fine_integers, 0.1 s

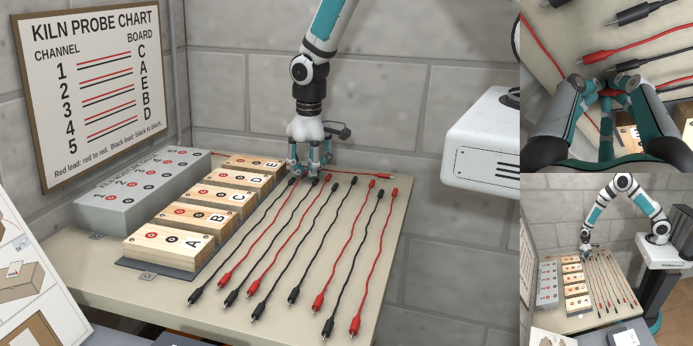R 543 -151 17, 2 -7 -100, 87 49 -2, 19, tips 0 -17 147, 18 -6 148, 11 16 148, -10 13 147, -19 -7 146. Base. Camera 34 858 468, 50 -78 -38, -84 -54 0
54283,-15099,1731,15560,26666,-793,1920,0,-1685,14684,1773,-598,14793,1138,1582,14789,-960,1339,14704,-1917,-747,14593,0,0,0

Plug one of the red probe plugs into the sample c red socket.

54016,-14841,747,15442,26483,-1246,1275,0,-1372,14587,1348,-403,14533,792,1143,14533,-787,1010,14548,-1805,-600,14592,-7,24,-1
